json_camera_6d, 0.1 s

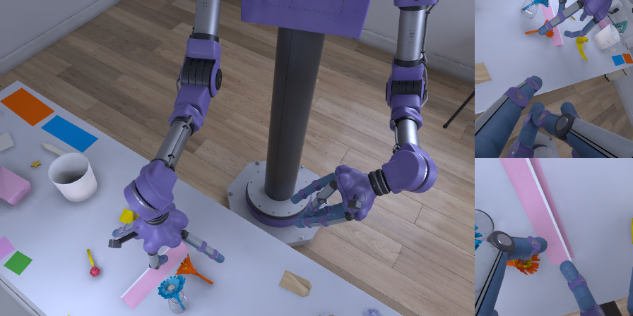R -186 240 1041, 0 61 79, 25 -77 59, 34, tips 0 -27 179, 143 0 160, 0 27 179, -146 0 158. L 164 128 982, -84 36 40, -54 -49 -69, 0, tips 0 -27 161, 32 -5 190, -1 -36 190, -32 -3 190. Camera 1770, -1 -61 -79
{"right": {"position": [-0.186, 0.240, 1.041], "rotation": [-0.968, -0.196, 0.157, 0.252, -0.766, 0.592], "gripper": 0.034, "thumb": [0.000, -0.027, 0.179], "index": [0.143, 0.000, 0.160], "middle": [0.000, 0.027, 0.179], "ring": [-0.146, 0.000, 0.158]}, "left": {"position": [0.164, 0.128, 0.982], "rotation": [0.051, 0.792, -0.608, -0.535, -0.493, -0.686], "gripper": 0.000, "thumb": [0.000, -0.027, 0.161], "index": [0.032, -0.005, 0.190], "middle": [-0.001, -0.036, 0.190], "ring": [-0.032, -0.003, 0.190]}}

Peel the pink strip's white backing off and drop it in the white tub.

{"right": {"position": [-0.192, 0.231, 1.046], "rotation": [-0.968, -0.196, 0.158, 0.252, -0.766, 0.592], "gripper": 0.031, "thumb": [0.000, -0.025, 0.178], "index": [0.145, 0.000, 0.158], "middle": [0.000, 0.025, 0.178], "ring": [-0.146, 0.000, 0.158]}, "left": {"position": [0.163, 0.127, 0.983], "rotation": [0.051, 0.792, -0.608, -0.535, -0.493, -0.686], "gripper": 0.000, "thumb": [0.000, -0.029, 0.159], "index": [0.033, -0.006, 0.190], "middle": [-0.001, -0.034, 0.190], "ring": [-0.033, -0.004, 0.190]}}
